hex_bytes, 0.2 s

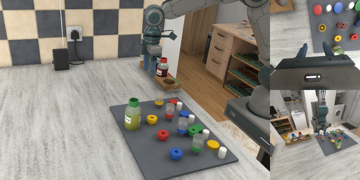R 82 431 974, 0 100 1, 34 1 -94, 55. Camera 603, 3 47 88, 100 -6 0

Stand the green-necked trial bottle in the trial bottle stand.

6849D380980080080080F
